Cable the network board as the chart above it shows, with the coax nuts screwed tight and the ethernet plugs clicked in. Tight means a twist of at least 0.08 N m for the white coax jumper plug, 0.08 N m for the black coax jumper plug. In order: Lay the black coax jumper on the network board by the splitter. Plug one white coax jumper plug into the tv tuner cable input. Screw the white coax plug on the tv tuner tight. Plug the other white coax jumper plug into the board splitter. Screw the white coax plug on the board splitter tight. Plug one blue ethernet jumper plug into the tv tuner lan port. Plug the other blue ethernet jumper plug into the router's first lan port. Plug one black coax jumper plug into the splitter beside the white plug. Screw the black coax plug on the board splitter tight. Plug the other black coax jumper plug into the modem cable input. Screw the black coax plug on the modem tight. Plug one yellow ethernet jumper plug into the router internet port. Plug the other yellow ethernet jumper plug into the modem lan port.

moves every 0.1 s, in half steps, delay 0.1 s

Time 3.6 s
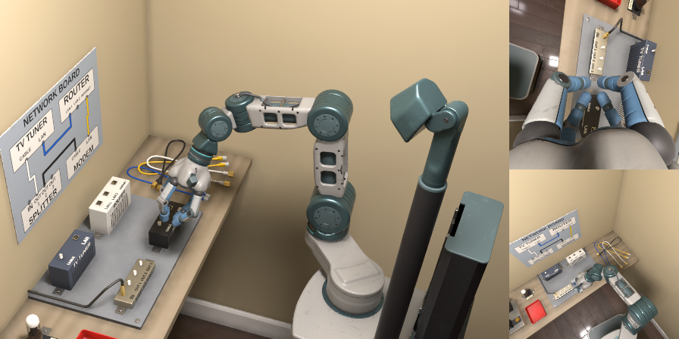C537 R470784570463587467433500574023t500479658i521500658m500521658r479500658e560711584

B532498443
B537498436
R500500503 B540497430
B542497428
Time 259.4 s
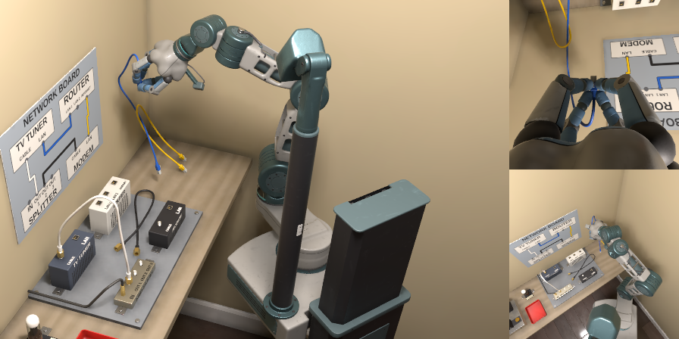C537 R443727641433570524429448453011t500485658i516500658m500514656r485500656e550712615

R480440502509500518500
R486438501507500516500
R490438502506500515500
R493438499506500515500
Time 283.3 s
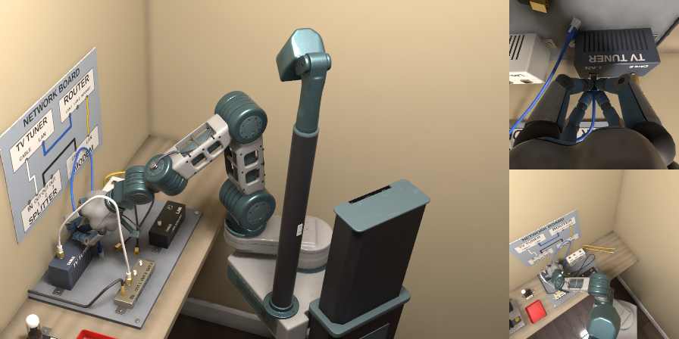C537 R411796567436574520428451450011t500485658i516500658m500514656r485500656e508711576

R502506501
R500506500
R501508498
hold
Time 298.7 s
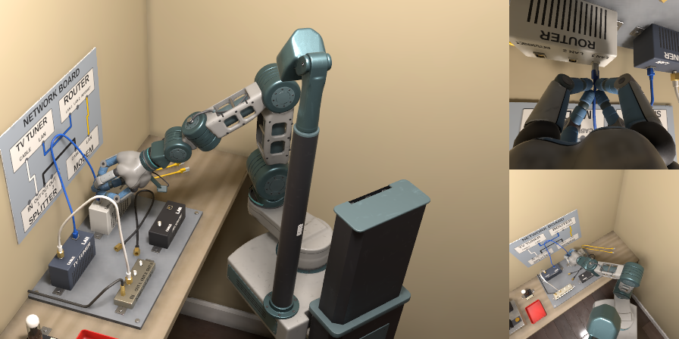C537 R419789600421562504456447428011t500484658i516500657m500514657r489500656e530710611

R502502501
R500500500
hold
R498500499
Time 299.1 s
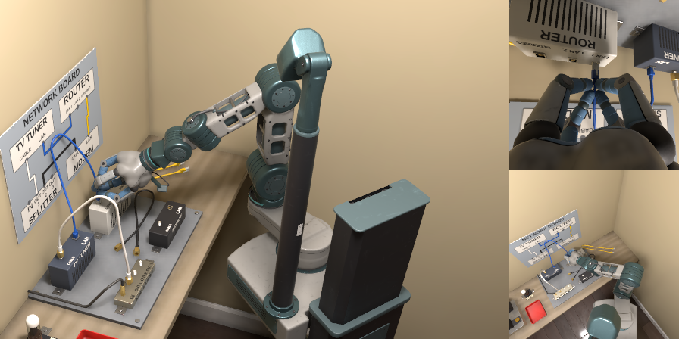C537 R419789600421562504455447428011t500484658i516500657m500514657r489500656e530710611

R498500499
R498502499
hold
R500504500
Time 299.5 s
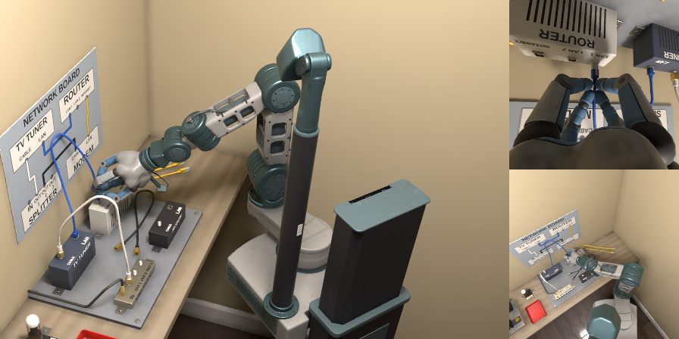C537 R419789600422562504455448428011t500484658i516500657m500514657r489500656e530710610

R500504503
R500506503
hold
R502500501
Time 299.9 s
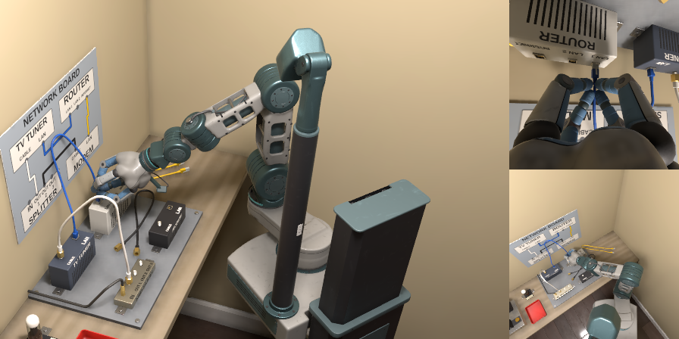C537 R419789600422562504455448427011t500484658i516500657m500514657r489500656e529710610

hold
hold
hold
R500502500
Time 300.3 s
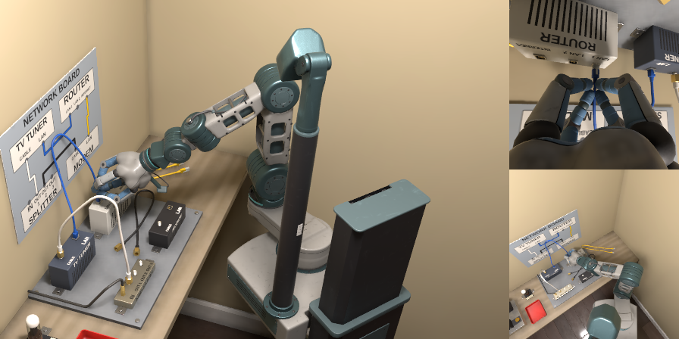C537 R419790601422562504455448428011t500484658i516500657m500514657r489500656e529710610

hold
R500504500
hold
hold
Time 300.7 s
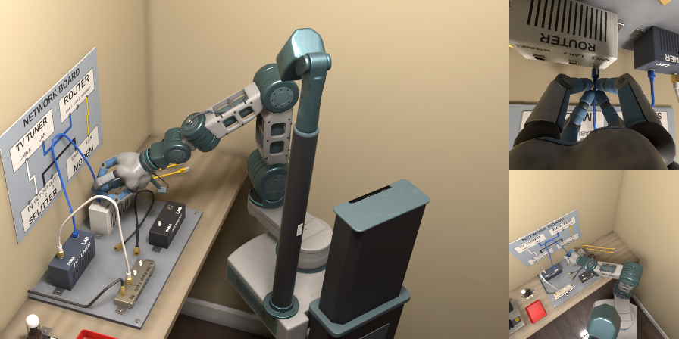C537 R419790601422562504455448428011t500484658i516500657m500514657r489500656e529710610

hold
Rt500494500i506500500m500507500r493500500
hold
Rm500507500r492500501
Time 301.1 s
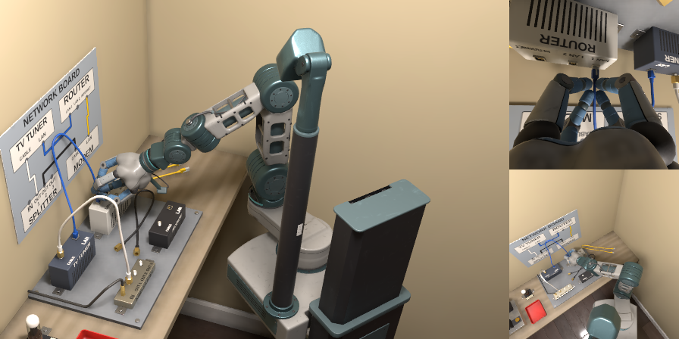C537 R419790601422562504455448428017t500481658i519500657m500517657r486500656e529710610

R500500500m500505500r491500502
Rm500504500
hold
Rr498500500
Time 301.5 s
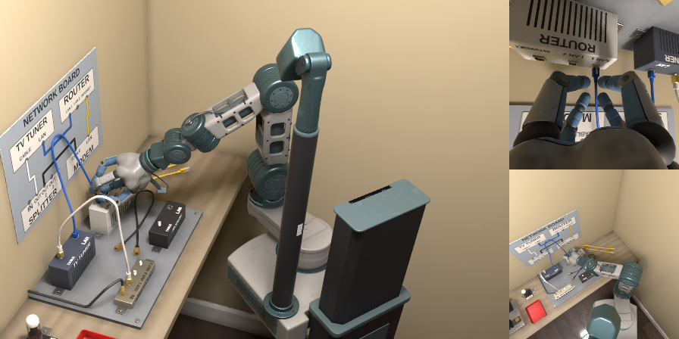C537 R419790601422562504455448428026t500478658i522500657m500523657r478500657e529710610

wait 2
R501508498499504494500
R500516497496510489500
R498518496494514485500
R500518497494514485500
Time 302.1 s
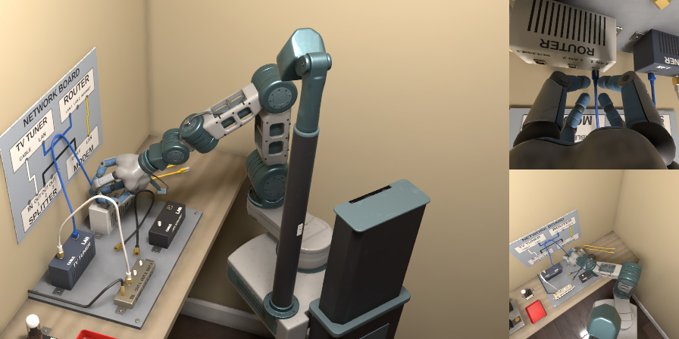C537 R419792600424565506451449430027t500478658i522500657m500524657r476500657e527711609

R500518497494512485500
R501518496496512486500
R500512497498508490500
hold
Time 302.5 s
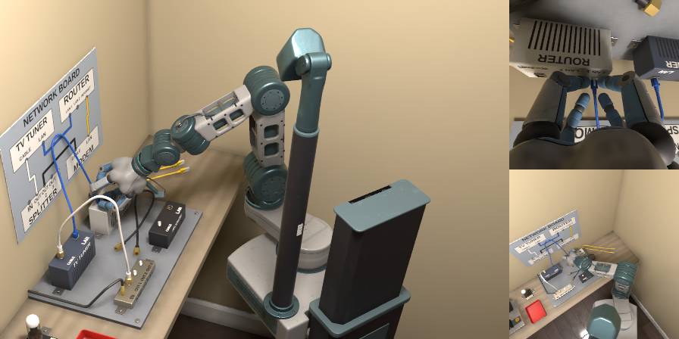C537 R419796600432572509440452436027t500478658i522500657m500524657r476500657e523711607

hold
Rt500499500
hold
Rt500498500i501500501m500491499r508500500
Rm500490498r511500498
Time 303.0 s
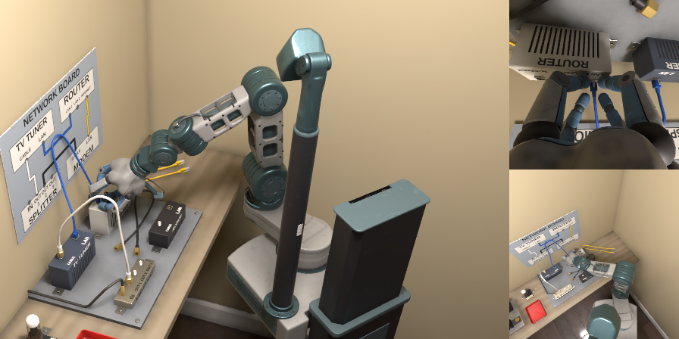C537 R419797600434574510437453438027t500478657i522500657m500524657r476500657e522711606

Rt500498500i502500501m500489497r511500497
Rt500498501m500489496r513500495
Rt500499501i503500500m500488495r514500493
hold
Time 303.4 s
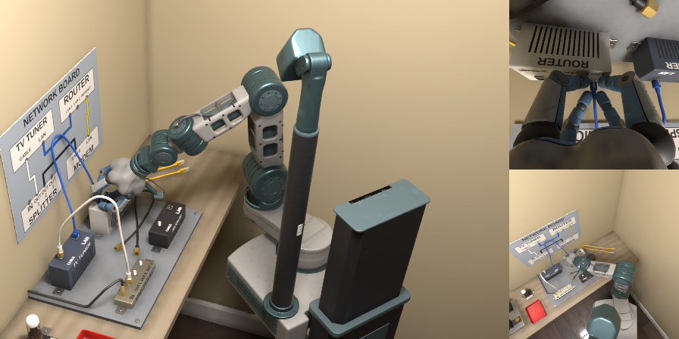C537 R419796600434574510437453438020t500477657i522500658m500516656r484500657e522711606

Rt500500501
hold
hold
hold
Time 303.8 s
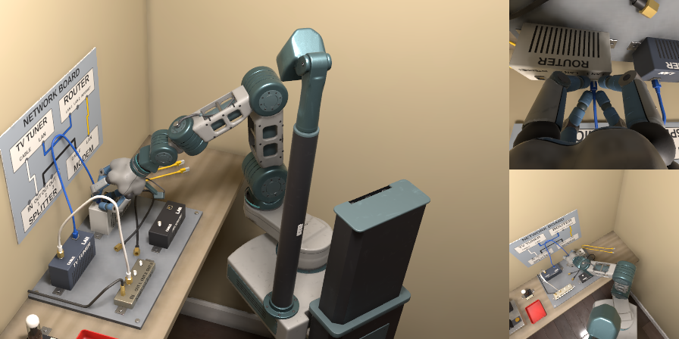C537 R420796600434574510437453438019t500478658i523500657m500516656r484500657e522711606

R504502501
R509502502
R509504502
R503508500
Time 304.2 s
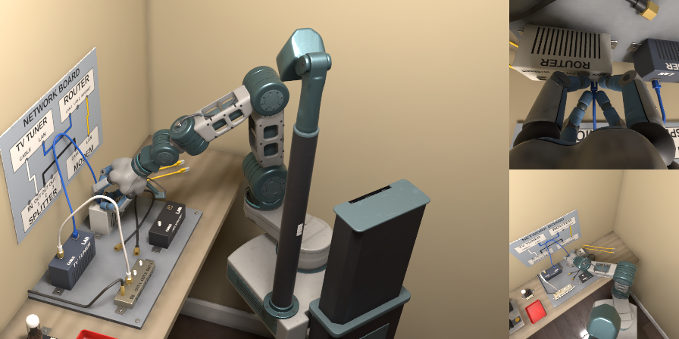C537 R420796600434574510437453438018t500478658i523500657m500516656r484500657e523711607

R498514499t500499499i498500501
R497520500
R497522500t500497499i498500501
R500518500t500496501i501500502
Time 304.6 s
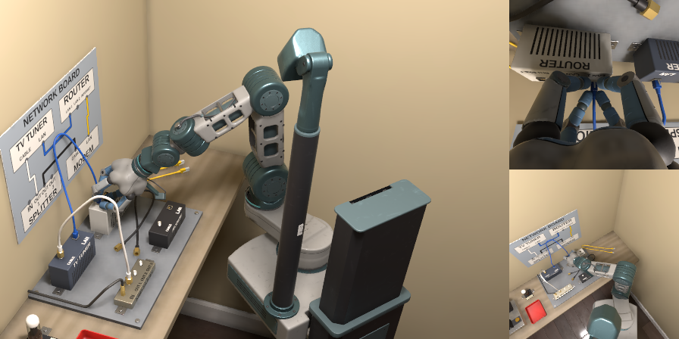C537 R420797600433573510438452438017t500479656i520500657m500515656r485500656e522711606

R503510500t500495502i504500502
R506500499t500494504i508500503
R506498499
R504496498
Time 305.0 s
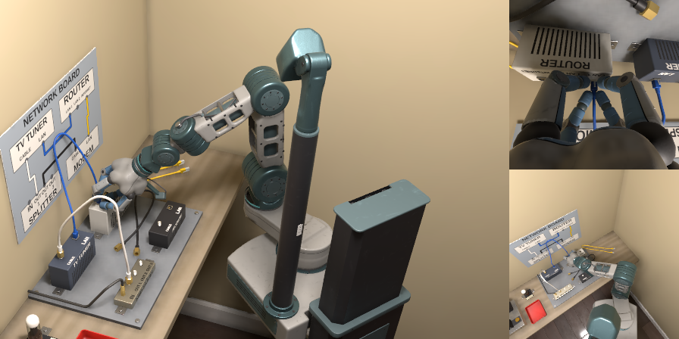C537 R420796600434574510438453438019t500477657i521500658m500516656r484500657e523711607

Rt500501500i501500499
Rt500502499i501500498
Ri503500498
Ri501500499
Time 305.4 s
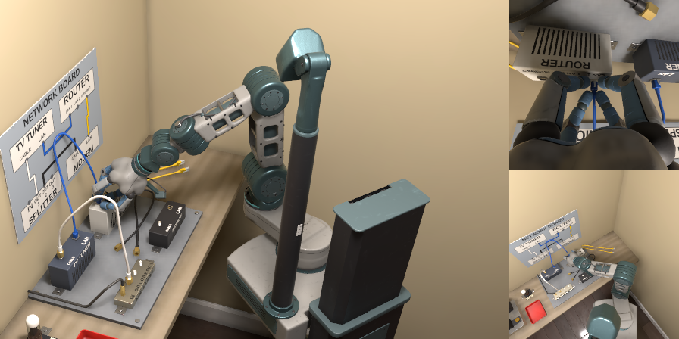C537 R420796600434575510437453438018t500478657i522500657m500516657r484500657e523711607

Rt500499500i500500501m500508501r493500501
R504500498i499500501m500509501r492500501
R503504500m500509501r491500501
Rm500504500r496500500
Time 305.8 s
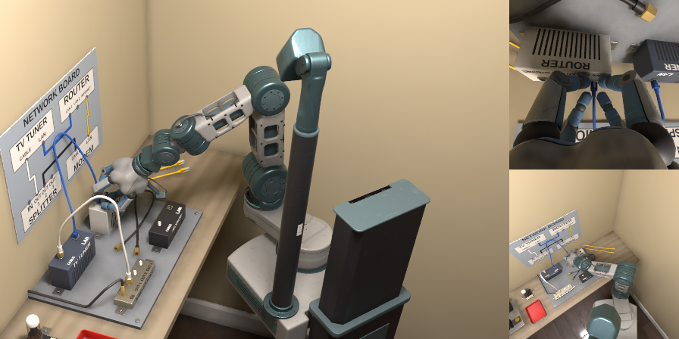C537 R421796600434575510437453438023t500478657i523500657m500520657r480500657e523711607

Rm500499500r499500500
R503500500m500498500r502500500
R506496499
R510488498t500499501
R513478497
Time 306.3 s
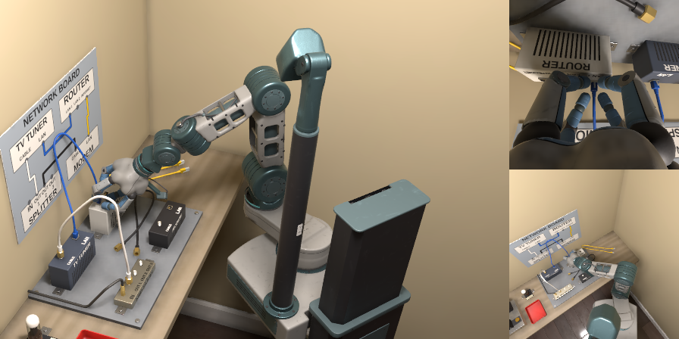C537 R421797600434574510437453438026t500478657i522500657m500523657r477500658e524711607

R521468497
R525464498
R524466496
R519472495
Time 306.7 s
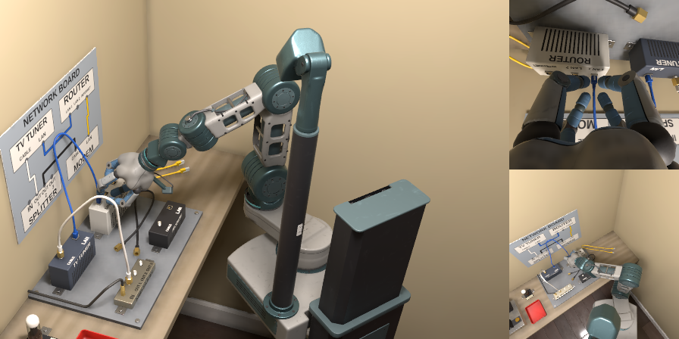C537 R426790599434574510437453438026t500477658i522500657m500523657r478500658e531710609

R510482498
R503492500
R500498500
hold
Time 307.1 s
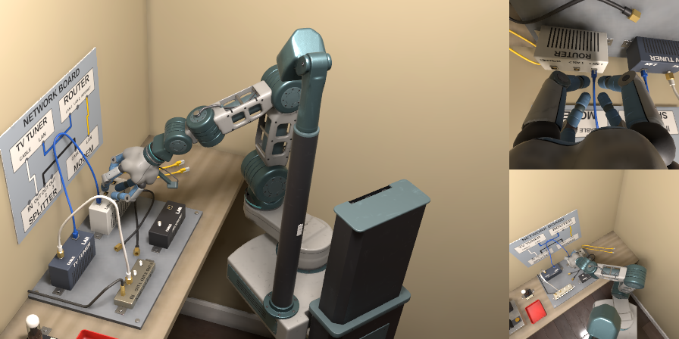C537 R428786599434574510437453438026t500477658i522500657m500523657r478500658e534711611

hold
R503502497491510495500t500502500i499500500m500498500r501500500
R505504494479522491500
R506508492470534486500m500499500
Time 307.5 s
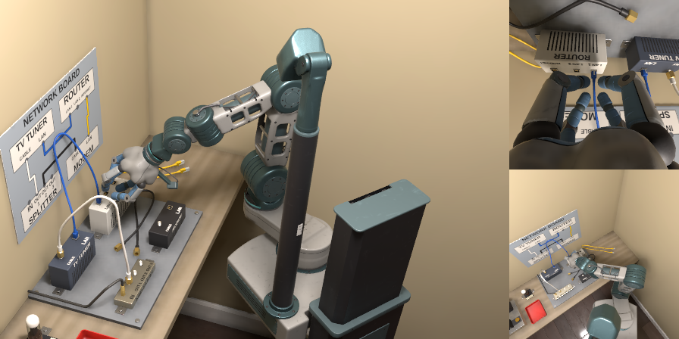C537 R429786598436576510433452443025t500478658i522500657m500522657r478500658e534711611

R508510494464540481500r501500500
R509510492460542480500
R510508491458544478500
R512506492458544478500
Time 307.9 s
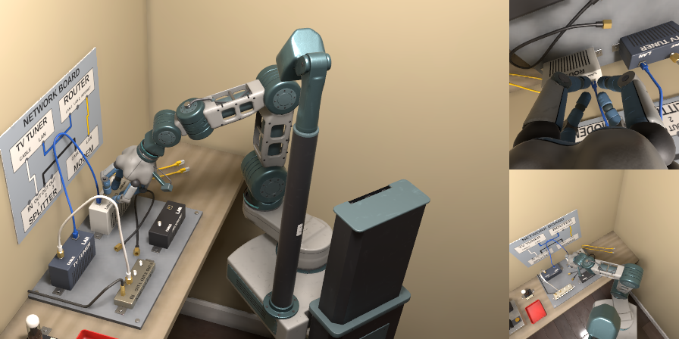C537 R431788596448585506417451474023t500479658i521500657m500521657r479500658e531710609

R511506493459544481500
R511506493459544481500
R512504492460544480500
R511506493461544478500
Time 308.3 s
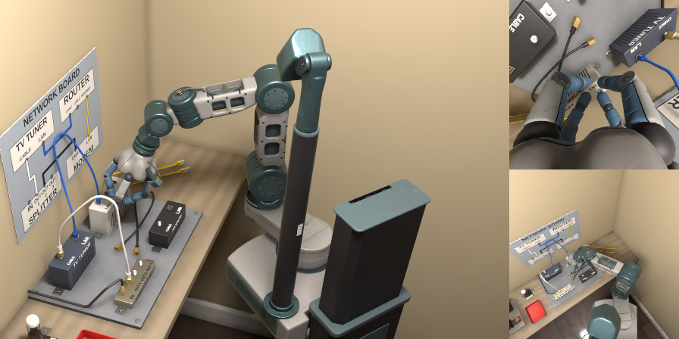C537 R433790594461592494409463517023t500479658i521500657m500521657r479500658e527710609

R511508493460544477500
R511510493460544477500
R511512493460544477500
R511518493458544475500
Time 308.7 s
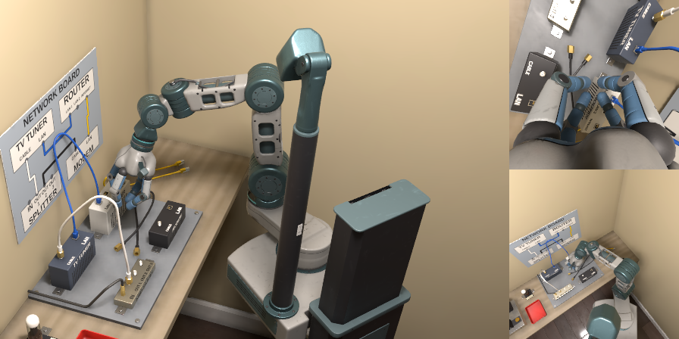C537 R437792592474593475419492558023t500479658i521500657m500521657r479500658e522711611

R509524495458542475500
R507532495455540476500
R505540494454536477500
R502554494456524484500
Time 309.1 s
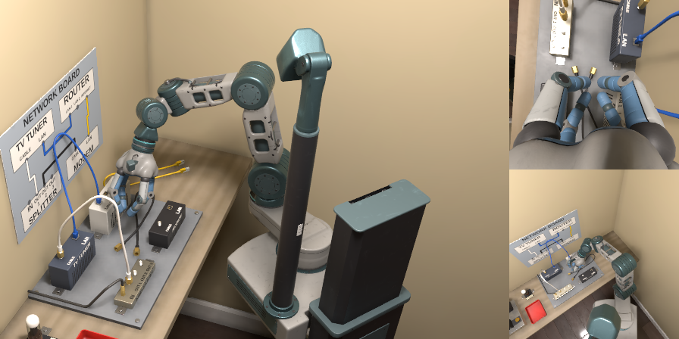C537 R438797590479586454442527577023t500479658i521500657m500521657r479500658e515713616

R498564493461514494500
R497556495472506500500
R497540497483502504500
R500520497492500504500
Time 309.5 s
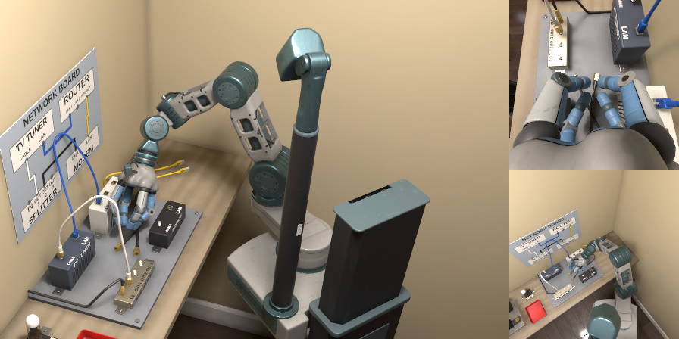C537 R438808588479575437451547573023t500479658i521500657m500521657r479500658e505718624

R500508500
R500502500499500502500
R500502500
hold
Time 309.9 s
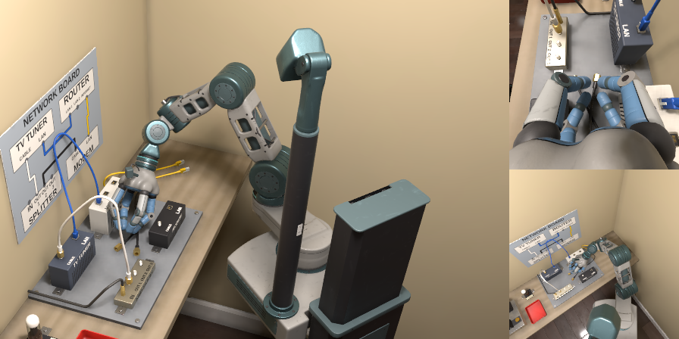C537 R438810588477572434450549571023t500479658i521500657m500521657r479500658e503720626

hold
hold
R498516493t500503499i497500499m500497499r503500499
R497530485501498498500t500507497i492500496m500491496r509500496
R496532483t500503499i497500499m500497499r503500499
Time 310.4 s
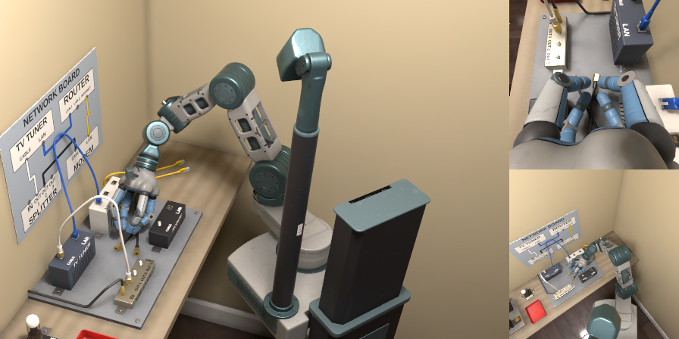C537 R438812588477572434450549571022t500480658i521500657m500521657r480500658e502720626

R495526488t500505498i493500497m500493497r508500497
R498522493t500497501i502500502m500503502r497500502
R500520497e495512506
R500512500
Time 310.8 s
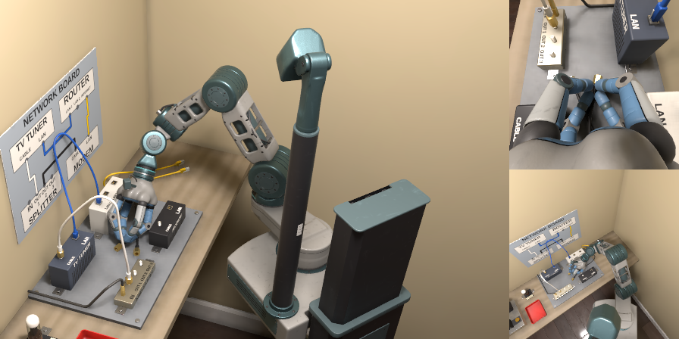C537 R437817585478572434449549571011t500485656i515500655m500515655r486500655e498723626

Rt500499501r496500502
Rm500504502
Rr495500502
Rt500505500i496500501m500493500r508500499
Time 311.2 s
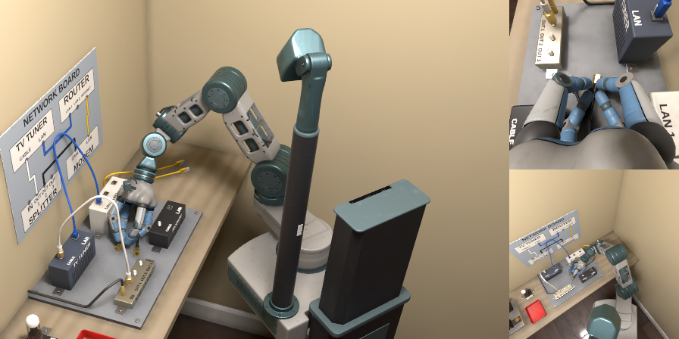C537 R437819585478572434449549571015t500481657i518500657m500516656r485500656e498724627

Rm500489496r512500495
Ri496500500
hold
Rm500491495
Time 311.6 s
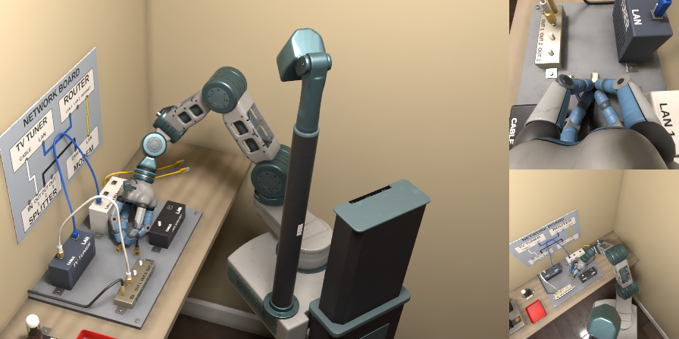C537 R437819585478572434449549571008t500486657i515500658m500513656r487500656e498724627

hold
hold
hold
hold
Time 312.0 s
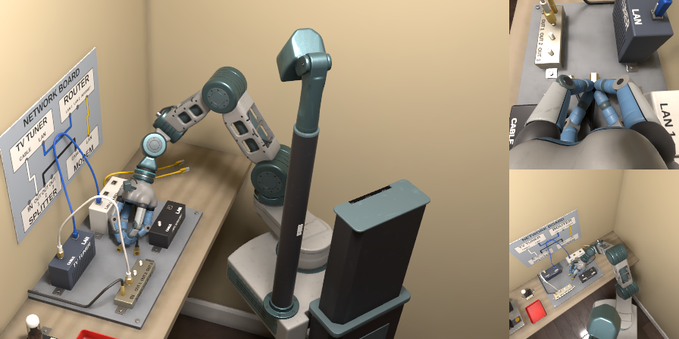C537 R437819585478572434450549571008t500486657i514500657m500513656r487500656e498724627

hold
R498498499
R498494499
R500486500
R500480500
R500474500
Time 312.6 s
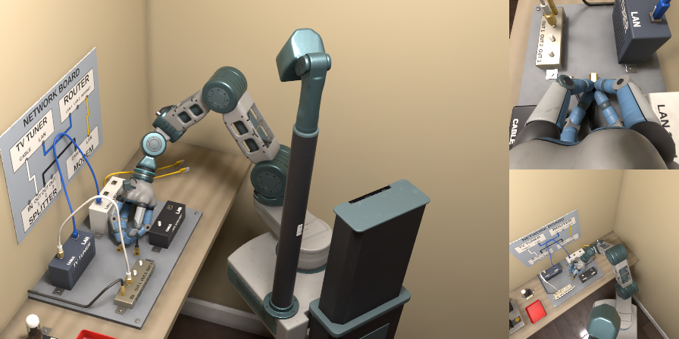C537 R437818585478572434449549571008t500486657i514500657m500513656r487500656e498723626

R500470500
R500478500
hold
hold
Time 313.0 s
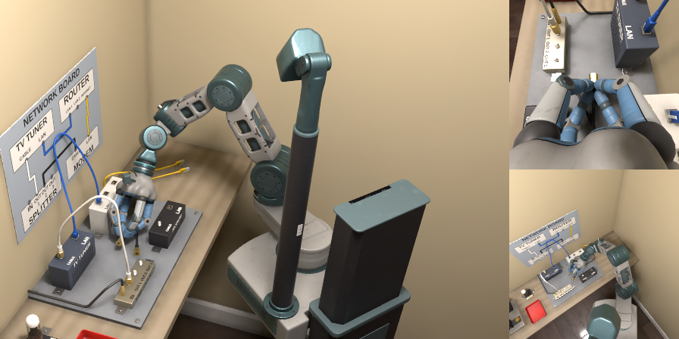C537 R437812585478572434450549571008t500486657i514500657m500513656r487500656e501721625

hold
hold
R502484494510500498500
R502468486522500495500
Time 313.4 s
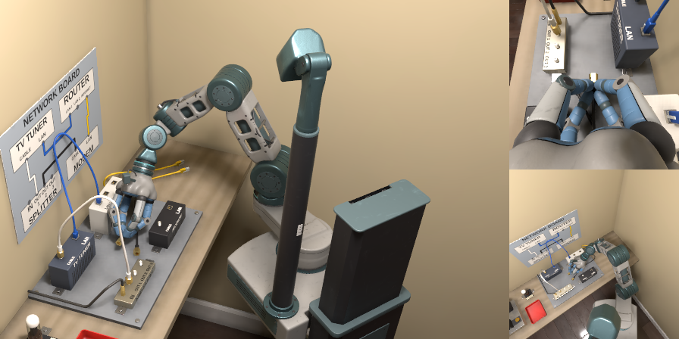C537 R437812585478573435450549571008t500486657i514500657m500513656r487500656e501721625

R503456474536498491500r511500494
R503452471546496489500
R503452471552494491500
R506458471554490495500
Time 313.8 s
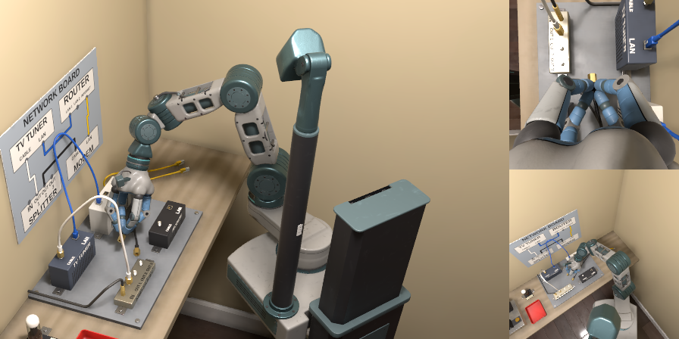C537 R438803580484589457450531581008t500486657i514500657m500513656r487500656e508715614

R509464474550484500500r512500494
R511468478546476504500
R514474480543470507500
R514480480541466511500
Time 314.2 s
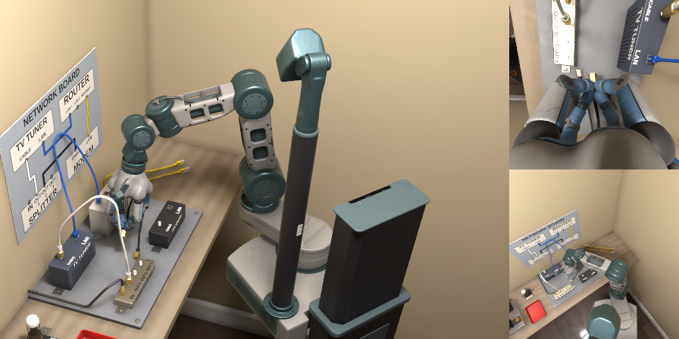C537 R439797577487598484441505581008t500486657i514500657m500513656r487500656e514712603

R514486480538462511500
R514492480538462511500
R514498477539464512500
R512500476540464515500
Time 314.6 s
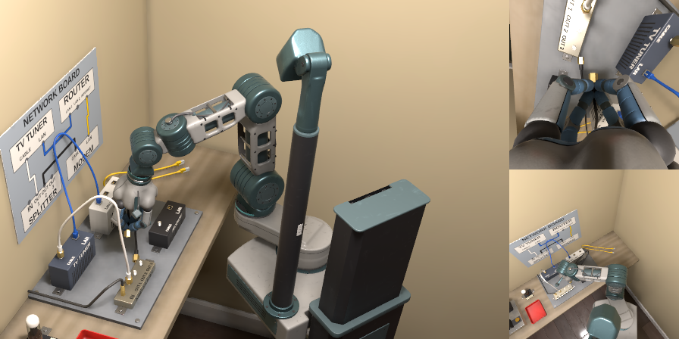C537 R442794573479597510421477557008t500486657i514500657m500513656r487500656e517711598

R512502479540462515500
R511502483538462514500
R510502485537462512500
R510502485534460513500
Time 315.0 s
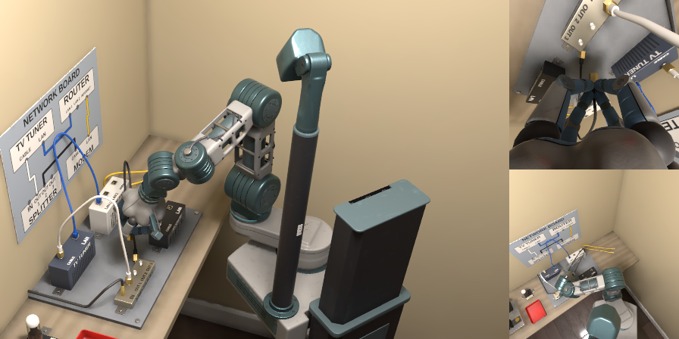C537 R444794569464589527413457525008t500486657i514500657m500513656r487500656e517711592

R512502486529456512500
R512502489525454508500
R512504492520452507500
R511504493518452507500
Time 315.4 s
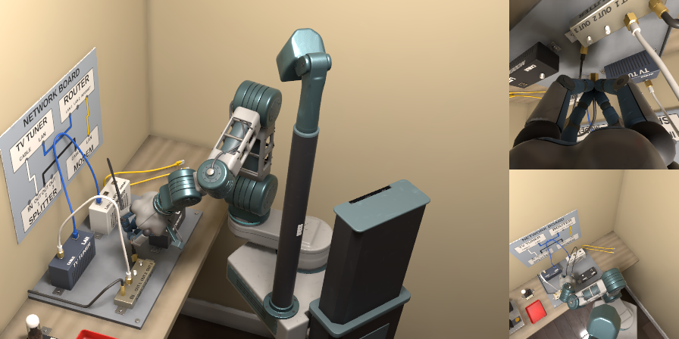C537 R446794566447580530415449487008t500486657i514500657m500513656r487500656e518711591

R509504495516450506500
R508504496512450505500
R508506496507450504500e531498557
R508506496505448504500e539498559
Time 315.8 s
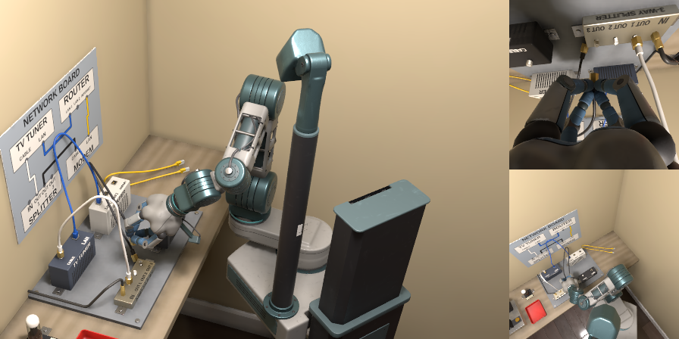C537 R447795564435574516429448452008t500486657i514500657m500513656r487500656e521711600

R510506498502448504500e547500560
R506506492501446506500e552500556
R506508492499448507500e552500546
R509508495499448510500e550500534
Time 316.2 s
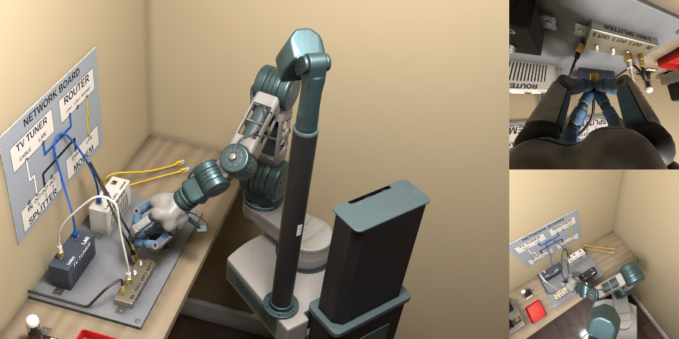C537 R449796563431572491455448428008t500486657i514500657m500513656r487500656e530711611

R509508489500448513500e545498522
R507508485498448514500e534498510
R506512484498448512500e517500498
R504518483498450509500e494502492
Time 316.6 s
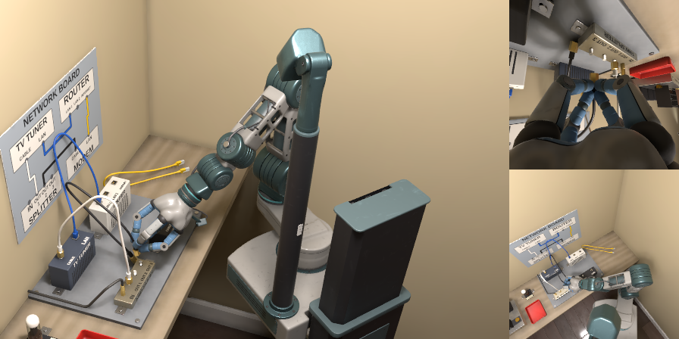C537 R451798559433565465490445417008t500486657i514500657m500513656r487500656e539710616

R500520484498454506500e472508490
R495522488497458503500e457514493
R494522492497470500500
R494520498496480499500
